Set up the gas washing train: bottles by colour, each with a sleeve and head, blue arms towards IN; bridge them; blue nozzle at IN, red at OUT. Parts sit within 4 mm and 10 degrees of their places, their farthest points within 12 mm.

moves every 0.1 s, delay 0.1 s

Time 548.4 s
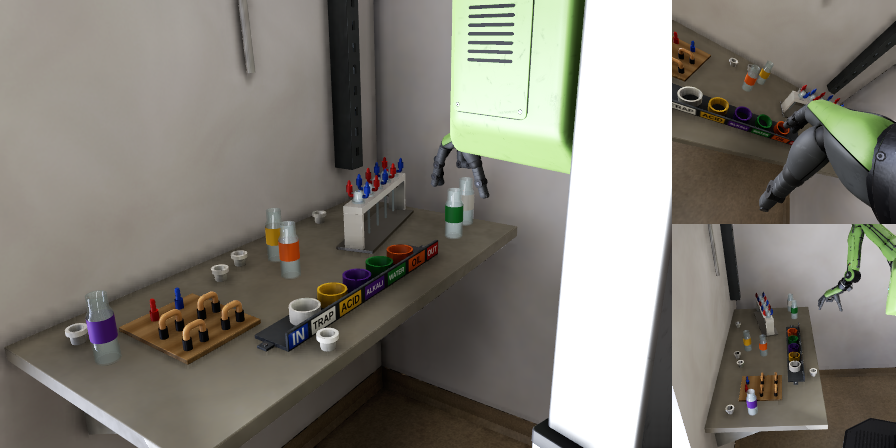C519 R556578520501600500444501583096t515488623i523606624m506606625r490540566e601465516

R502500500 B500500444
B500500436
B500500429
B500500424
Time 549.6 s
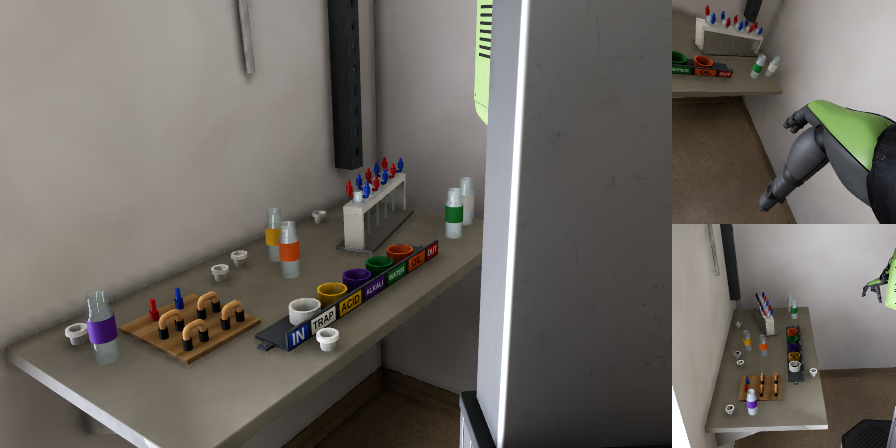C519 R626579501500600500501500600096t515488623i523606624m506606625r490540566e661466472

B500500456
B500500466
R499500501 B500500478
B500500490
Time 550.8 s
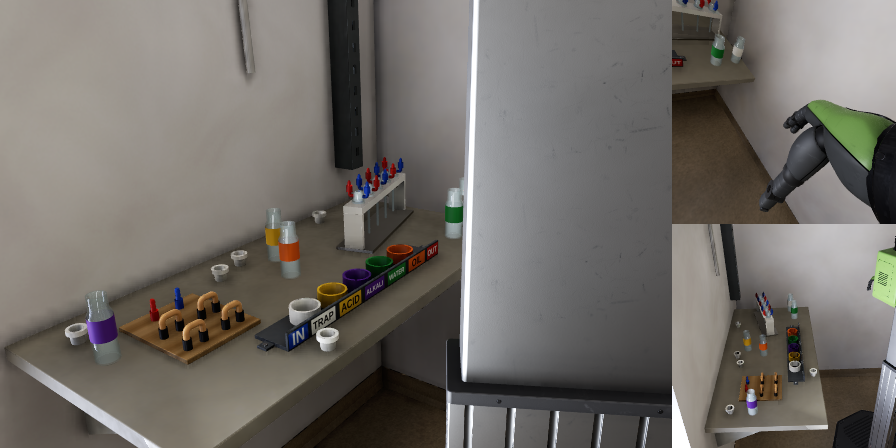C519 R645579515500600499517501599096t515488623i523606624m506606625r490540566e674465480

B506500503
B499500511
B498500522
B499500534
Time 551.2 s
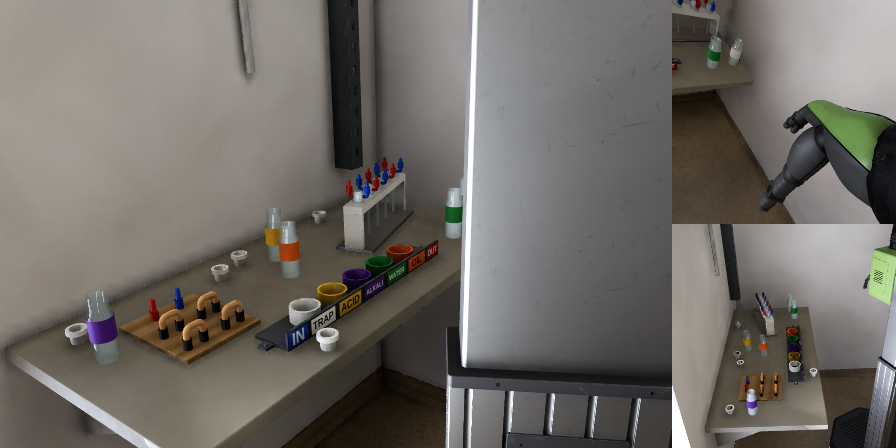C519 R644578519500600500515500599096t515488623i523606624m506606625r490540566e674465486

R499501504 B500500545
B501500554
B500500561
R499499499 B500500568
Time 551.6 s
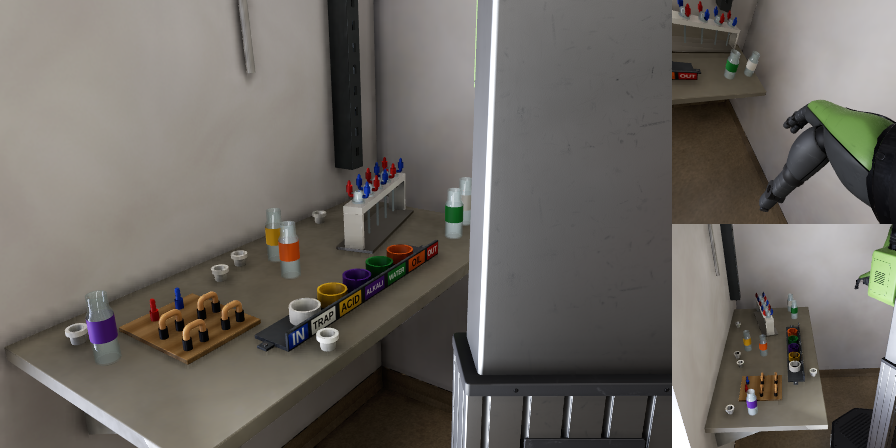C519 R630578530500600499501501600096t515488623i523606624m506606625r490540566e662465503

B500500574
B500500579
B500500581
B500500582
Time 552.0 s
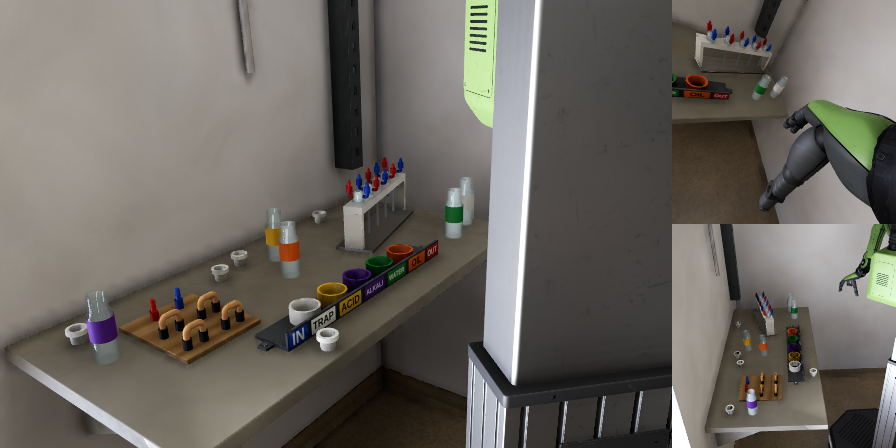C519 R607578541500600500479500598096t515488623i523606624m506606625r490540566e643465523

B500500582
B500500580
B500500576
B500500571
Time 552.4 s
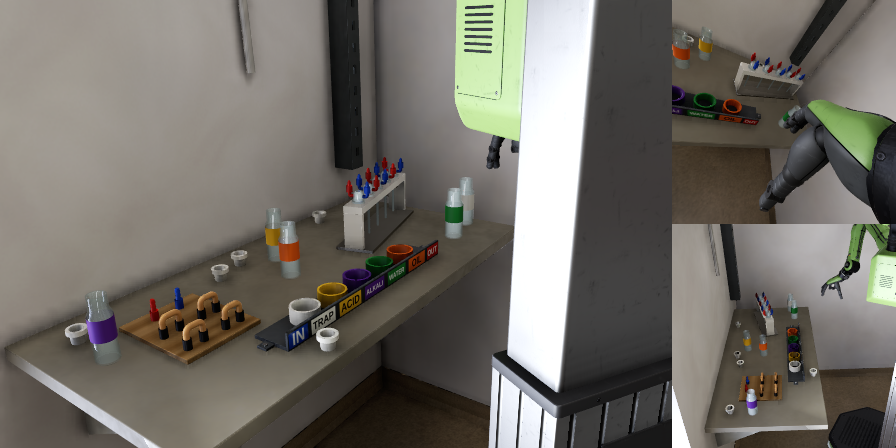C519 R582578547500600500459500591096t515488623i523606624m506606625r490540566e625465535

B500500564
B500500556
B500500547
B500500537
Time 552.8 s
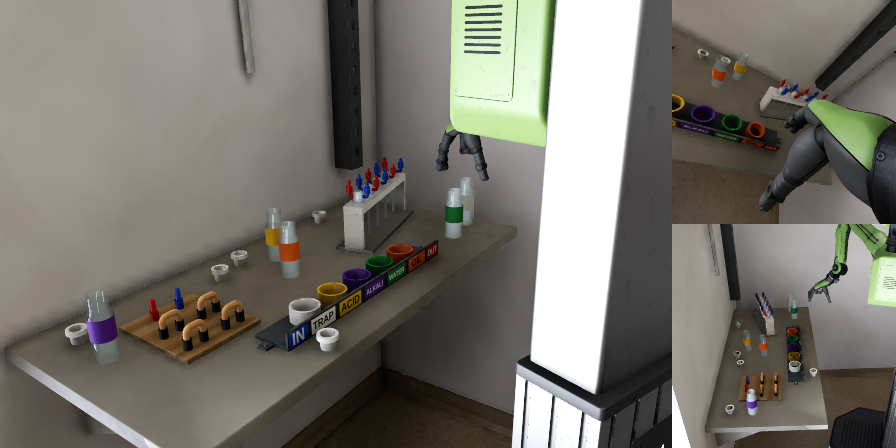C519 R557578548501600500441501581096t515488623i523606624m506606625r490540566e600465546

B500500527
R501500500 B500500515
R502500500
hold
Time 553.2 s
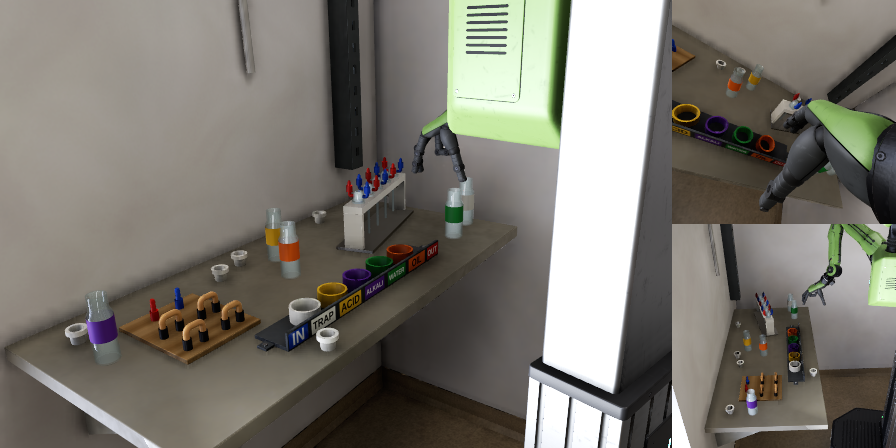C519 R549578547501600500436501577096t515488623i523606624m506606625r490540566e593465547

hold
hold
hold
hold
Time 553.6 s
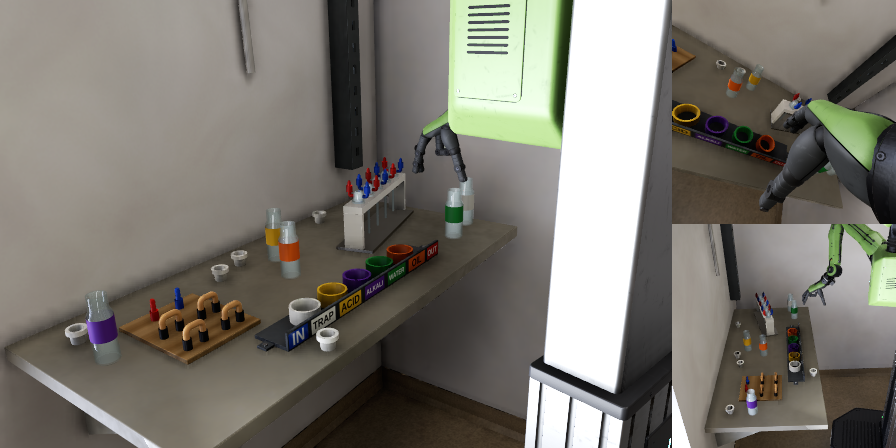C519 R549578547500600500436500577096t515488623i523606624m506606625r490540566e595466547

R500504500e500504500
R500511500e500512500
R500520500e498519500
R500525500e495523501
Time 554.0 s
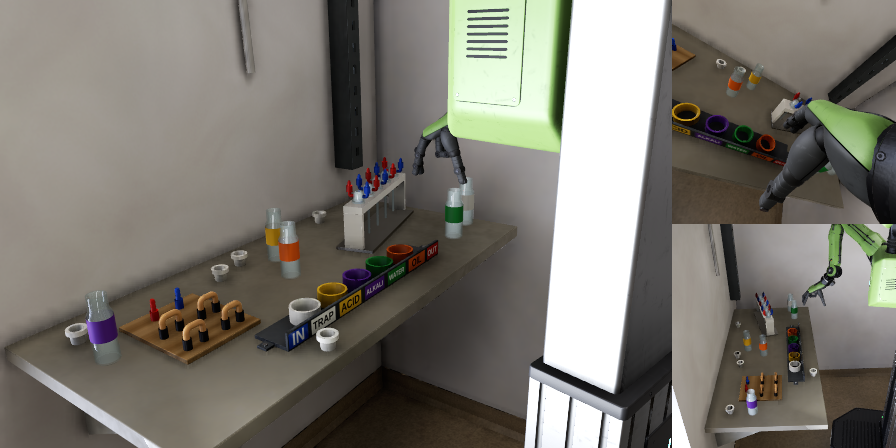C519 R549580547500600500436500577096t515488623i523606624m506606625r490540566e595468547

R499526500e495524501
R499522499e501523500
R500515499e504517499
hold
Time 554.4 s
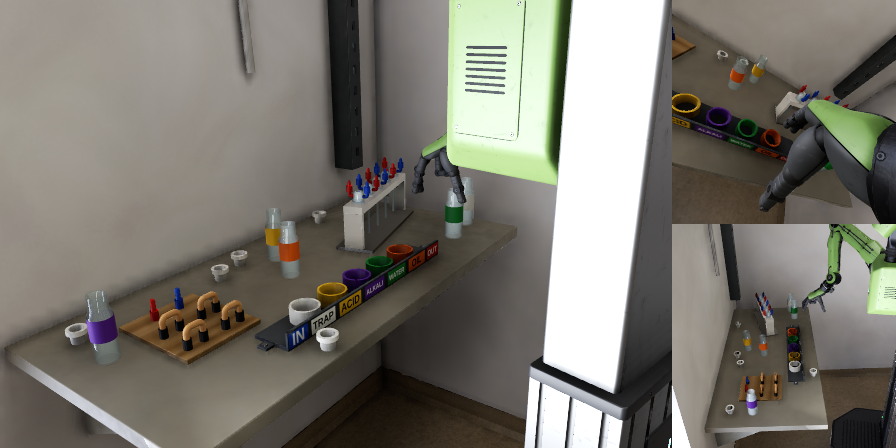C519 R549591547501600500436501577096t515488623i523606624m506606625r490540566e594477547

hold
hold
hold
R501491509503500503500t500502501i500497501m500498500
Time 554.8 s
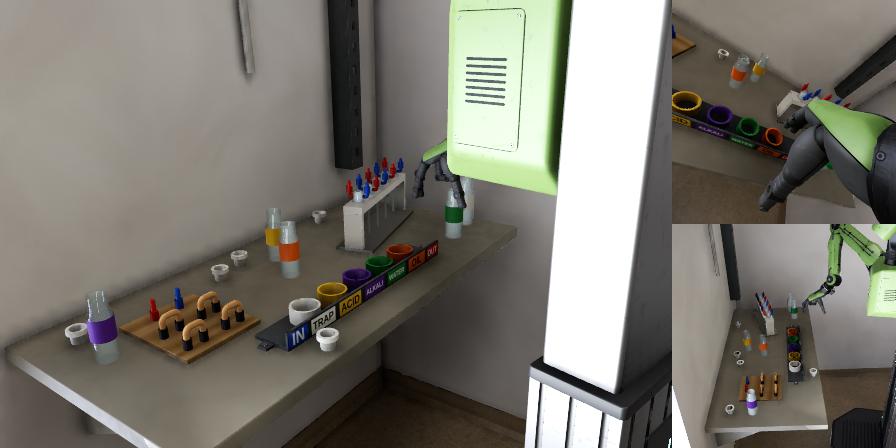C519 R549592547500600500436500577096t515488623i523606624m506606625r490540566e595479547

R502481519507501506500t500510501i500487501m500490500
R504472530511503509500t500511501i500486501m500488500
R507469538513504511500t500514501i501489500m500488500
R509469543514506511500t500512500i501490500m500488500
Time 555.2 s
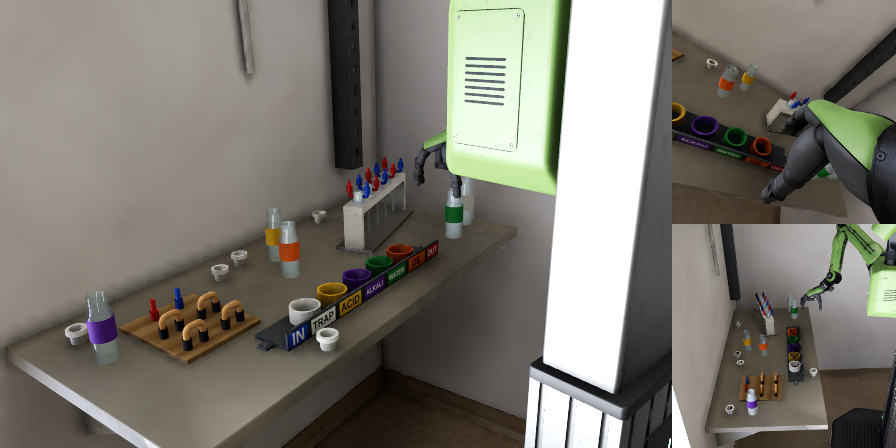C519 R549585555493599509438489578084t515496624i523594626m506598625r490540566e609480545

R512471543514508510500t500512500i500489500m500488500
R515473544514509510500t500510500i500491500m500489500
R518475543514510509500t500507500i500498500m500497500r500500499
R522479542514512508500t500501500i500498500m500498500r501500500
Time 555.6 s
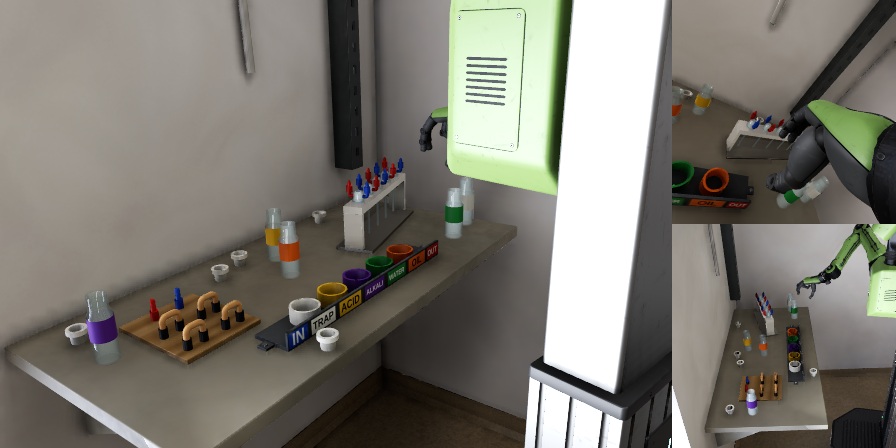C519 R554572576478592532452462579054t515512625i524581626m506582625r490540566e641499534

R524483542513514508500t500504500i500496500m500497500r500500499
R524491541511515507500t501513498i499491499m500491498r500500498
R522499539508516506500t500503500i500498500m500498500r499500500
R516510535505516505500t500497500i500503500r500500501
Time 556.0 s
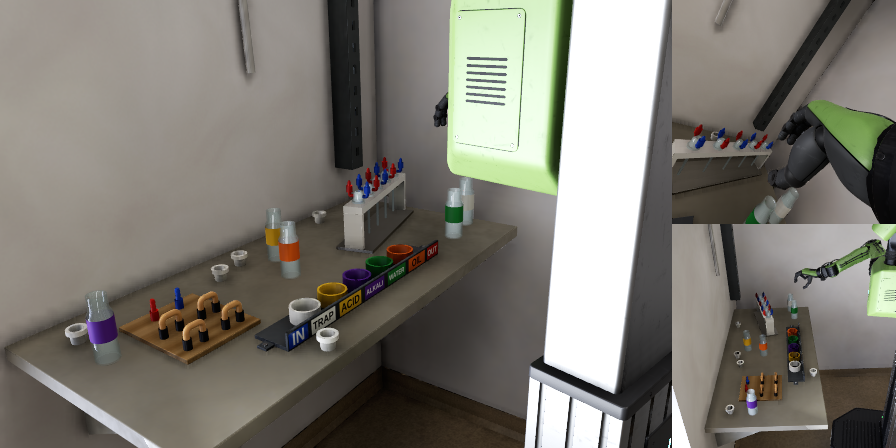C519 R562566593477584549470446579045t515517624i524576625m506578625r490540565e649521526

R506518531501515503500
R491526525496513502500
R478530519492509501500
R466531512490504499500
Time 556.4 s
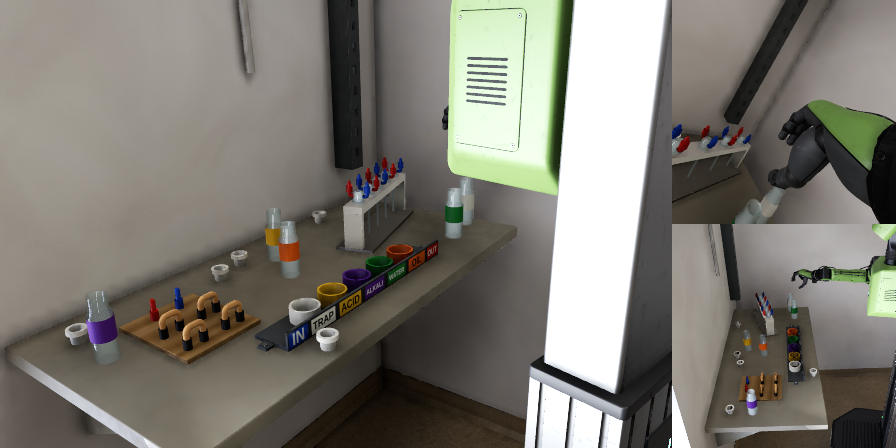C519 R564575607484583553492446584049t515515624i524579625m506579625r490540566e630566518

R459529506489500498500
R453525499489497498500
R450521494489494497500
R448517490489492497500
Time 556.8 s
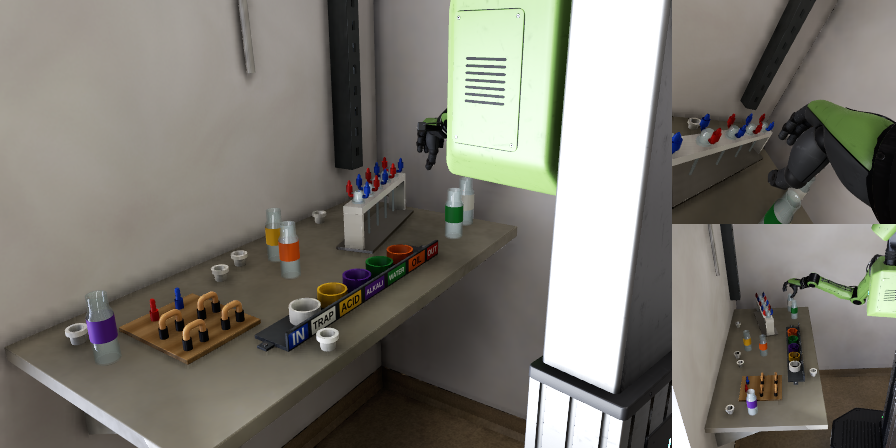C519 R546587607487591539490460591049t515515624i524579625m506579625r490540566e602580517

R447513488490491497500
R447509486491489497500
R447506484492488497500
R447504481493487497500
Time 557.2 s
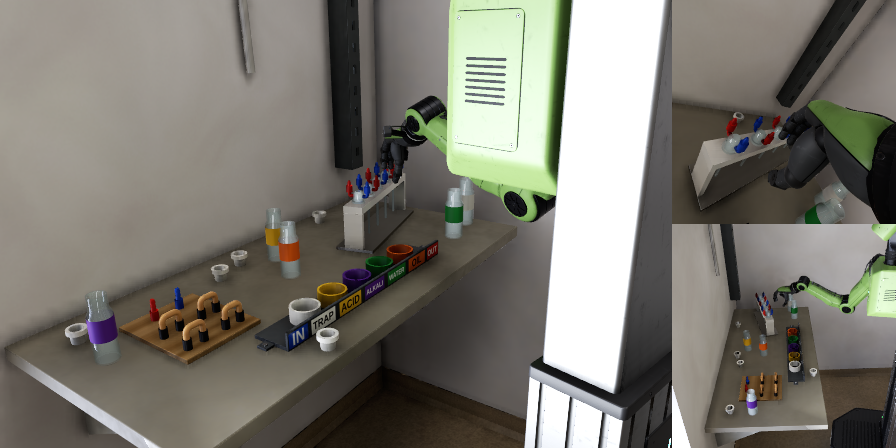C519 R527592602487596525477473593049t515515624i524579625m506579625r490540566e585582517

R447502479493486496500
R447500477494485496500
R448498476494484496500
R450498474495484496500
